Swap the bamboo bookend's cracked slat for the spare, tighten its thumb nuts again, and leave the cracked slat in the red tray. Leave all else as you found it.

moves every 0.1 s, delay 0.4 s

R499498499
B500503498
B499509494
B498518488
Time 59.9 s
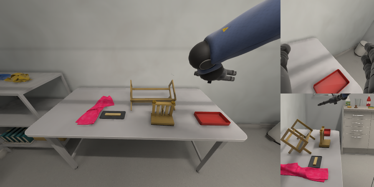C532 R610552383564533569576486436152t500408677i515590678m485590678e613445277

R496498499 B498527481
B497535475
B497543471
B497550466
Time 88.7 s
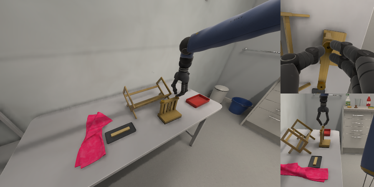C532 R573598405500600500541500409008t500484677i515515679m485515678e617474309

R500499499500548500500
R499499498499549500500e509517506
R500499498499549500500
R499499498500549500500e508515505
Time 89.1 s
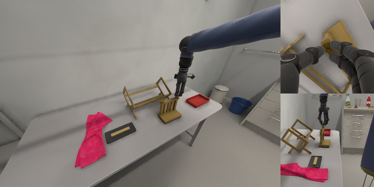C532 R574598405500600500467500406008t500484677i515515679m485515678e623481310

R499499498500548500500
R499499498500547500500
R498500498500547500500e506514505
R498499498500547500500
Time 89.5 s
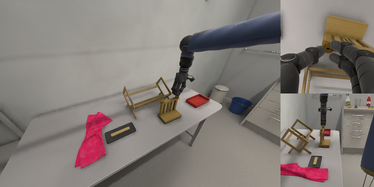C532 R574598405500600500411500454008t500484677i515515679m485515678e628487312

R498499498499546500500
R498499498500547500500e504513504
R498499498500546500500
R497498498500544500500
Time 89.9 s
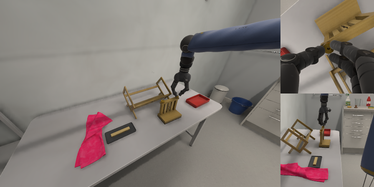C532 R574598404500600500403500525008t500484677i515515679m485515678e631493313

R498498499500540500500e499503503
R498499499500525500500
hold
R499499499500501500500
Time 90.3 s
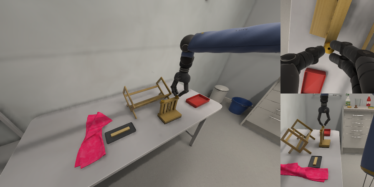C532 R574598404500600500443500582008t500484677i515515679m485515678e634498314

hold
R499500500
R499504500e497499502
R499509500500497500500e495494500
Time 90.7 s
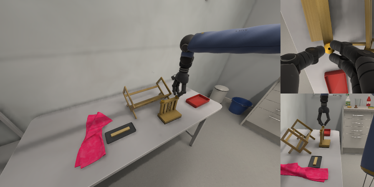C532 R574598404500600500479500598008t500484677i515515679m485515678e634498314

R499507499500481500500e493488498
R500506498500463500500e493489499
R500506498499455499500e493491500
R501505499499452499500i500502501e492492500
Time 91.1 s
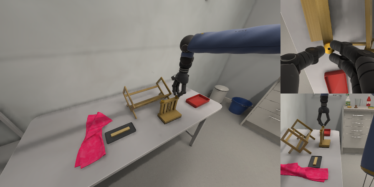C532 R574599404500600500479500598008t500484677i515515678m485515678e633498314

R500505499499450499500e492492500
R500505499500450499500m500502502e491491500
R500505499500451499500i500503502m500503502
R500505499500453499500e494497502
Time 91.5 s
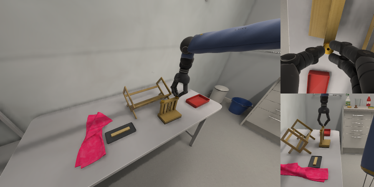C532 R574600405500600501438499578007t500484677i515513677m485514677e631491313

R500505499499456499500
R500505500500457499500i500503503m500505503
R499505500500454499500
R499505499500451499500i500503503e487489501
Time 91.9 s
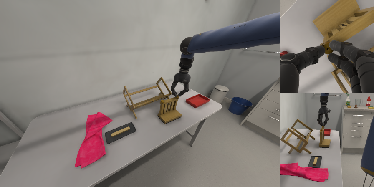C532 R575599405500600501401500515006t500484677i515514677m485512677e627486311

R498506500500450499500m500505502e486487500
R498506500501450499500e487488500
R498506499501450499500m500506502e487489499
R498506499501449500500m500506502e486489499
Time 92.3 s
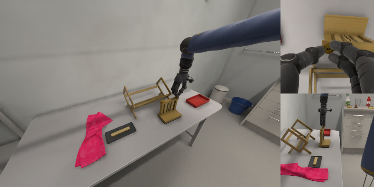C532 R575599406499600500414499450007t500484677i515514678m485513678e624482311

R498506499501448500500i500504502
R497506499501448500500m500507502
R497506498501448500500
R497506498501448500500e482488499
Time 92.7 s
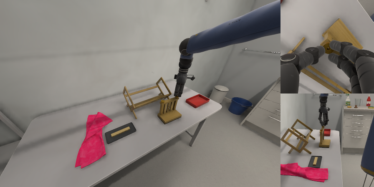C532 R574599406500600499472500404007t500484677i515514678m485513678e617475310

R498506497500448500500
R498506497500450500500
R498506497500451500500m500506503
R499506497500452501500e497499500
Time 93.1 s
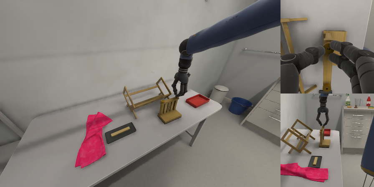C532 R574599406500600500548500412008t500484677i515515678m485514678e610468308

R499506497500452501500e506504502
R500504497500458501500e508505502
R499499498500477501500e508505501
R499495498500493501500i500503502e508505500
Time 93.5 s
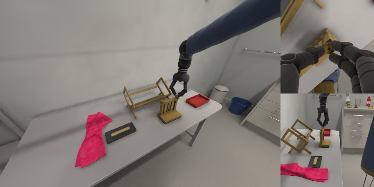C532 R573599406501600499595499469008t500484677i515515678m485515678e600461307

Re506504501
Ri500498499m500498499
Rm500495498
R498498499m500495498
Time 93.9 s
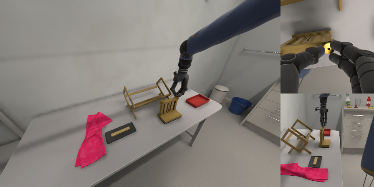C532 R573599405500600500597500525009t500484677i515516679m485515679e602461306

R498498500500506499500t500495500i500504499m500503499e507508505
R498499501500526499500t500488500i500511499m500511499
R499500501500544500500
R500499501500551500500
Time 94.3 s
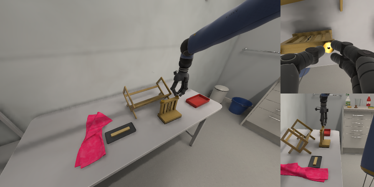C532 R573598404500600500597500526010t500484677i515516679m485517680e603461305

R499498500500551500500
R499498500500551500500
R499499500500551500500e514518508
R500500500500551500500
